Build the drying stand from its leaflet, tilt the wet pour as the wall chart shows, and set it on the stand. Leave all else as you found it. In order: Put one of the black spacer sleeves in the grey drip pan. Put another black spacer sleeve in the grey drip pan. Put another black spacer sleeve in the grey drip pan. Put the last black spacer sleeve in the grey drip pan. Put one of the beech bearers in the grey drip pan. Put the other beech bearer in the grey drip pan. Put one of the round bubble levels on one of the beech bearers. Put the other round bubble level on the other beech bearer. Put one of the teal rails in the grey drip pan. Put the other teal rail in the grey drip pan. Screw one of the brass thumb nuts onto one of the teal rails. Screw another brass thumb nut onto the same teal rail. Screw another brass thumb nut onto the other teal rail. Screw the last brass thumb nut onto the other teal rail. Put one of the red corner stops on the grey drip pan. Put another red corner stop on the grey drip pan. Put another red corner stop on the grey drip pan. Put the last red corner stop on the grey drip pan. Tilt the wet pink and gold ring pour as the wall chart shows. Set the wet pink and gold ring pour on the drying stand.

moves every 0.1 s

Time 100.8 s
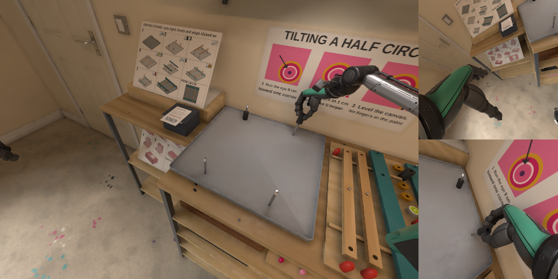C543 R596594393501600500474501597016t515531624i524561624m506563625r490543556l478542551e617545287 L400566298500600500491500400096t515512623i521394624m504394625r487393622l472396602e383521191 E485538

R500504500
R500504500
hold
Ri499498500m500492496
hold
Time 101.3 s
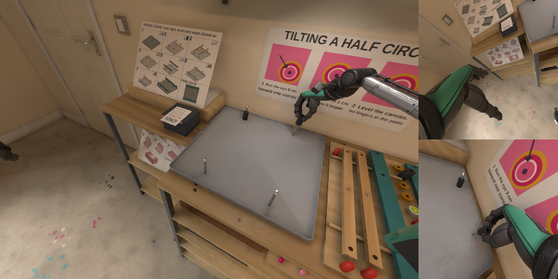C543 R596596393501600500474501597016t515531624i524562625m506563625r490543556l478542551e617545287 L400566298500600500491500400096t515512623i521394624m504394625r487393622l472396602e383521191 E485538

hold
R500509500
R500519500
R500524500
R501523499t500512496i500496499m499491496
